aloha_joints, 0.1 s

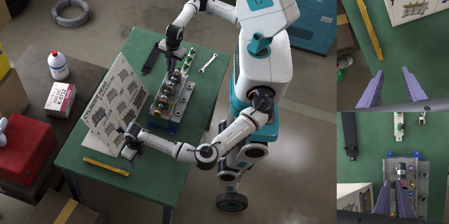R joints 84 35 -80 106 -93 97 6, 434 -126 983, 0 1 -100, -90 43 0, 12. L joints 82 50 -84 71 86 -88 -5, 550 376 921, 0 0 -100, -43 -90 1, 45. Torso joints 400. Base. Camera 401 1168 2517, 1 -56 -83, -100 -8 4
[1.424, 0.866, -1.473, 1.231, 1.492, -1.528, -0.081, 0.35, 1.473, 0.606, -1.396, 1.844, -1.615, 1.700, 0.100, 0.09, 0.400, 0.000, 0.000, 0.000]

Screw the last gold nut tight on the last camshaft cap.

[1.427, 0.867, -1.472, 1.233, 1.493, -1.532, -0.080, 0.35, 1.477, 0.607, -1.396, 1.850, -1.615, 1.701, 0.610, 0.00, 0.399, 0.000, 0.000, 0.001]
